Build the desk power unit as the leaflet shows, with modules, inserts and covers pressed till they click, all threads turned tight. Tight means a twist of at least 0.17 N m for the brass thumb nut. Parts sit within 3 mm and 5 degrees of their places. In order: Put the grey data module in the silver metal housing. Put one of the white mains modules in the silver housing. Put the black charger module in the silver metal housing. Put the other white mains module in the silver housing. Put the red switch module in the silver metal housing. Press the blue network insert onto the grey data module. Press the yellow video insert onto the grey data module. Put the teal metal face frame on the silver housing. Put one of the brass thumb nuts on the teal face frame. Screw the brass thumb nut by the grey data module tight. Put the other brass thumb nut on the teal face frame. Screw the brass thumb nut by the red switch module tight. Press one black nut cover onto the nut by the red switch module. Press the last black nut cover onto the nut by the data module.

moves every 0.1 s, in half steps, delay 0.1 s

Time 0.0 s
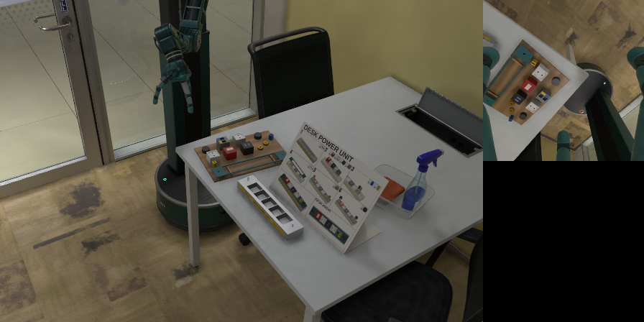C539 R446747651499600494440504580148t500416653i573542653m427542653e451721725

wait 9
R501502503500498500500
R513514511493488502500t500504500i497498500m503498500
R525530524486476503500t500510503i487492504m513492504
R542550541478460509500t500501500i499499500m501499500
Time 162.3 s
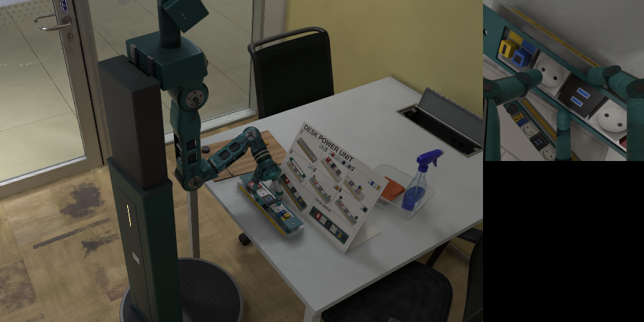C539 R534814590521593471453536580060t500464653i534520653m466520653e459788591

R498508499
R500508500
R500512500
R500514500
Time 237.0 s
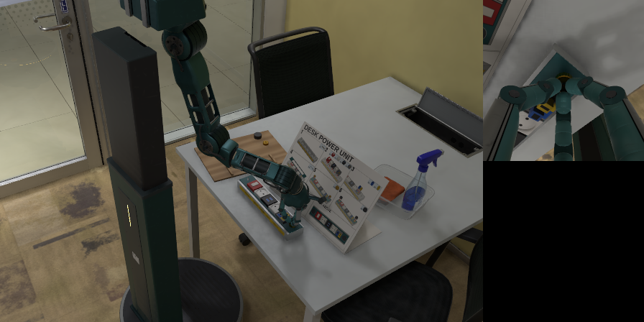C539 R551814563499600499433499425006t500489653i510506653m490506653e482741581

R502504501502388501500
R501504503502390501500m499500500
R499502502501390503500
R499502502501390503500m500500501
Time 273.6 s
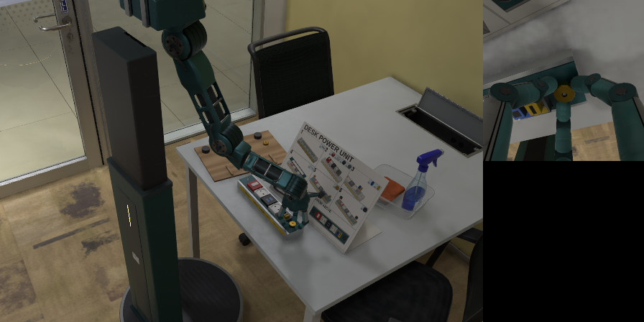C539 R552818563500600500471500404020t500483651i515509651m482511651e492737575

Rt500534474i459476458m543475458
Rm542476460
R498508499500504500500i460477460
R498508499500514500500t500533476
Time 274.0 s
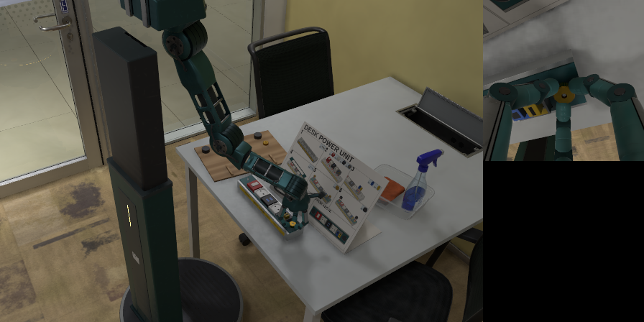C539 R552818563500600500470500404017t500485650i514508650m483510650e492737575

R498508499500524500500
R497508501499528502500
R497508501499530502500
R498508499500530500500
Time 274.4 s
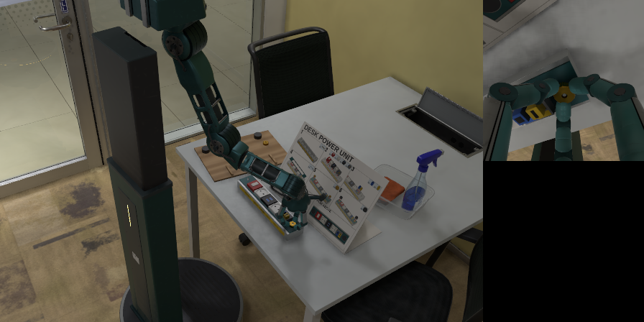C539 R552818563500600500455500410017t500485650i514508650m483510650e490738576

R497508501500530500500
R497508501500530500500
R497508501500528500500
R497508501499518502500
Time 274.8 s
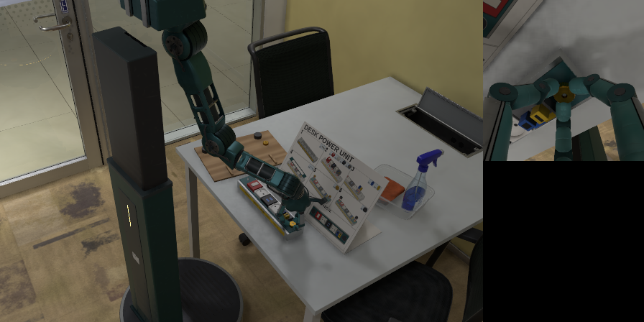C539 R552818563500600500438500422017t500485650i514508650m483510650e486740579

hold
hold
R502500501500500500500
hold
hold
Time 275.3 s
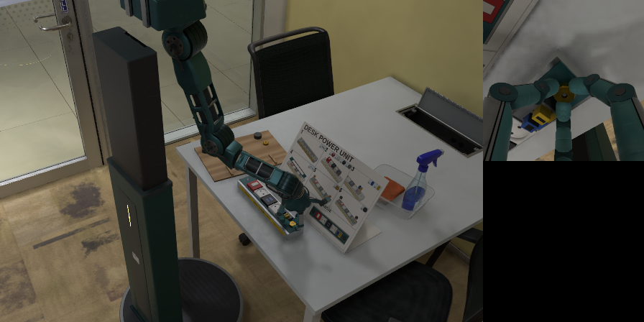C539 R552818563500600500434500425017t500485650i514508650m483510650e485740579

Rt500532476i459478460m542476460
R500500500i459478460
Ri459478460
Ri459478460
Ri459478460m542477460
Rt500530479i461479465m539478465
Rt500515492i480489488m521489488
Rt500499500i499500500m501500500
Ri501500500m499500500
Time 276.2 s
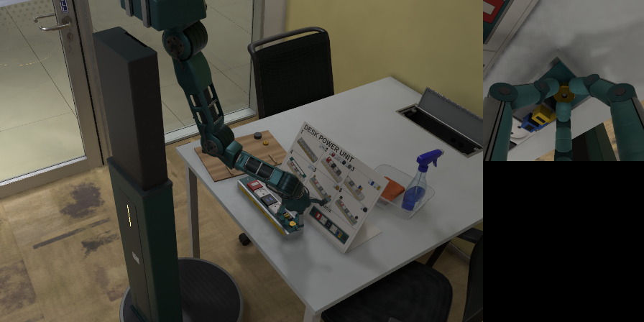C539 R552818563500600500434500425017t500485650i514508650m483510650e485740579

Rt500499500
hold
hold
R499504502500478500500t500501499
R497504501500454500500
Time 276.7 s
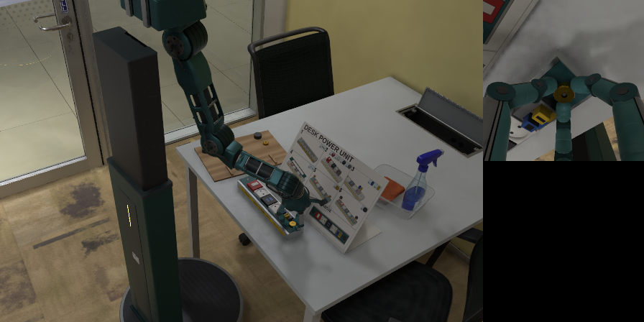C539 R552818563500600500434500425022t500483650i516509651m481511651e485740579

R497502501500444500500
R499502502500446500500t500502499
R499504502501464503500m501499500
R499508502i498499500
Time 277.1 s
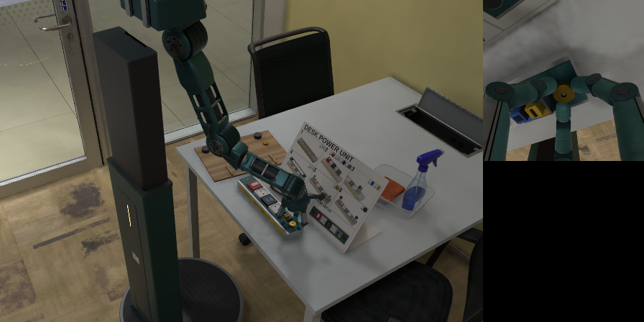C539 R551818563500600499464500407022t500482650i516509651m482511650e490738576

hold
R497508501500500500500t500502500i495497499m505497499
Rt500517491i477487485m523487486
Rt500530481i463479468m537478469
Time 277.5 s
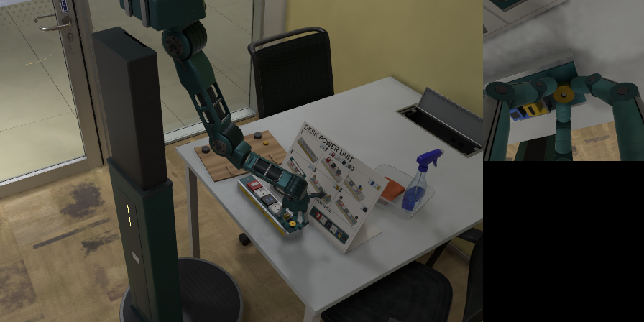C539 R551818563500600500470500405021t500482650i516509650m482510650e492737575

Rt500533476i460477460m540477462
Ri461477461
Rt500531477i461477462m539477463
R497506501500502500500m539477464
R499506502500512500500
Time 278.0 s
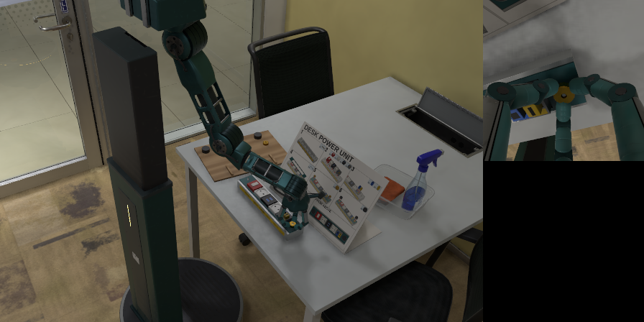C539 R551818563500600500470500404017t500485649i514508649m484509649e492737575

R499506502500524500500
R497506501500528500500
R497506501502530501500
R499506502501530503500
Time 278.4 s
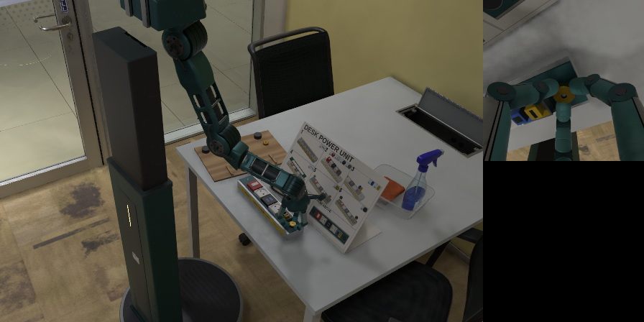C539 R551818563500600500458500409017t500485649i514508649m484509649e489738577

R499506502499530502500
R497506501500530500500
R497506501500528500500
R499506502500518500500
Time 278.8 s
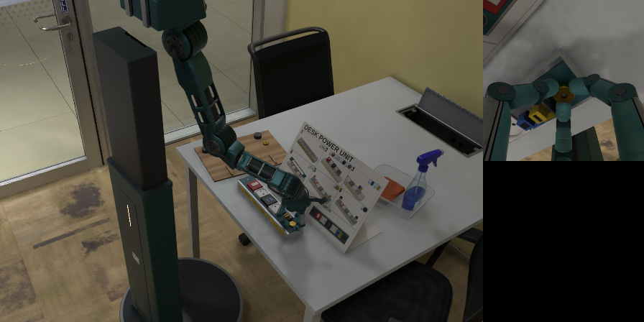C539 R551818563500600500440500420017t500485649i514508649m484509649e486740579

hold
hold
R502500501500500500500
hold
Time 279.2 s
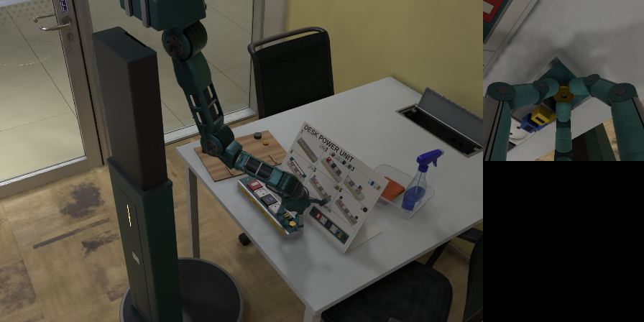C539 R552818563500600500434500424017t500485649i514508649m484509649e485740579

hold
hold
R500500500500500500500
hold
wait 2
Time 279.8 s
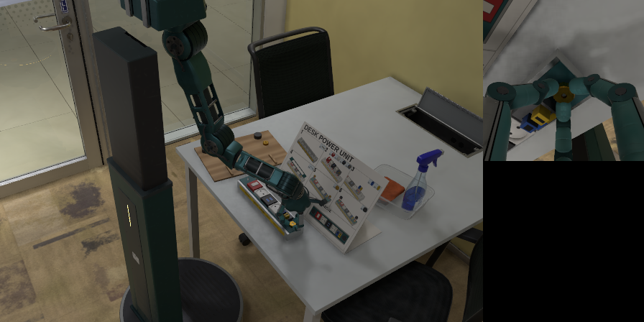C539 R552818563500600500435499424017t500485649i514508649m484509649e485740579

Rt500530479i462478464m538478466
Rt500515491i479488486m521488487
Rt500499500i499500500m501500500
Rt500501500
Rt500501500
Rt500502499
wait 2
R499502502500488500500t500503499m503498499
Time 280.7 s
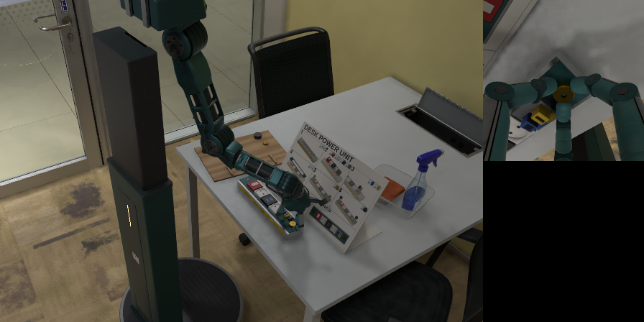C539 R552818563500600500435500424021t500482650i516509650m482510650e485740579

R499504502500466500500t500504498i497498499
R499502502502448501500m504498499
R499500502502442501500t500504498i496498499
R499502502502456501500i495497498
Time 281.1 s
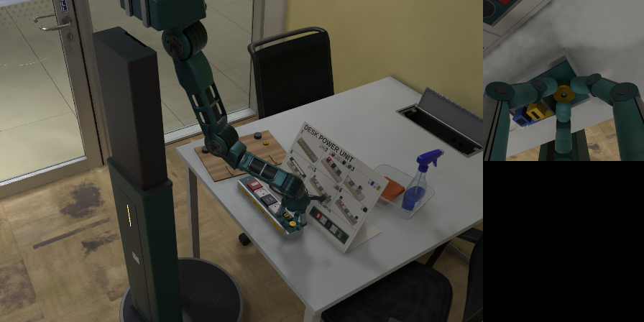C539 R551818563500600500457500410021t500483649i516509650m482510650e488739577

R499506502500480500500t500505498m504497498
R499508502m505497498
Rt500501500i500500501m499501502
Rt500510496i483490491m516491492
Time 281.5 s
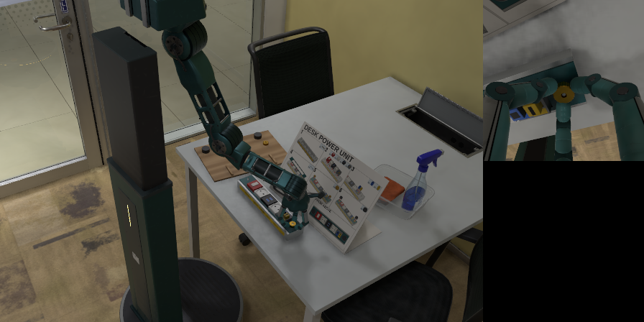C539 R551818563500600499470500405020t500483650i516509650m482510650e492737576

Rt500524486i468481475m532481477
Rt500533476i459476459m541476461
Ri460477461m540477462
Rt500531477
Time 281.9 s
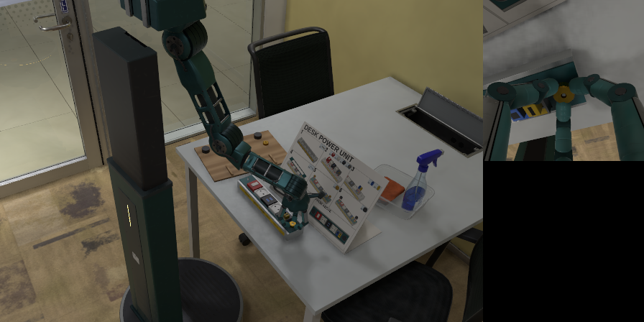C539 R551818563500600500470500404017t500485649i514508649m484509649e492737576

Rm540477463
R497506501500508500500
R499506502502518501500
R499506502501526503500
R499506502500528500500
